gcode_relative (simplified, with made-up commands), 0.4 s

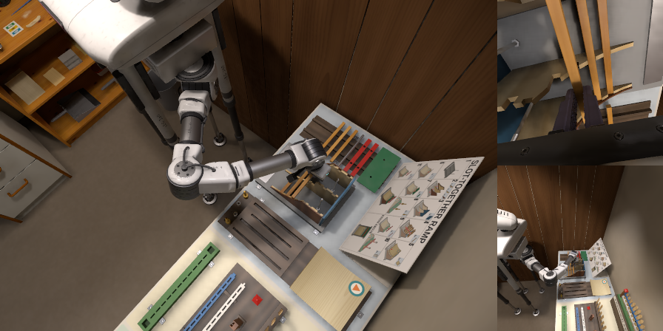R 656 118 77, -1 16 -99, -99 -11 -1, 11. Base. Camera 871 -258 1106, -35 20 -91, 67 74 -9

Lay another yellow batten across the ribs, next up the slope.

G91 G1 X0.7 Y0.4 Z-12.0 A-2.5 B-0.3 C0.0 S8.0
